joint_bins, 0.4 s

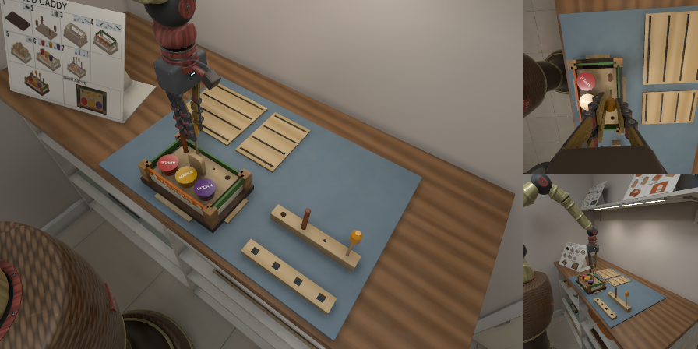R joints -24 6 34 98 0 43 -90, 495 208 174, -1 0 -100, 91 41 -1, 20. Torso joints 312. Base. Camera 358 -326 695, 32 52 -79, 87 -49 3

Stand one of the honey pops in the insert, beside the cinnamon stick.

126 131 129 126 124 127 133 23 128 128 128 128
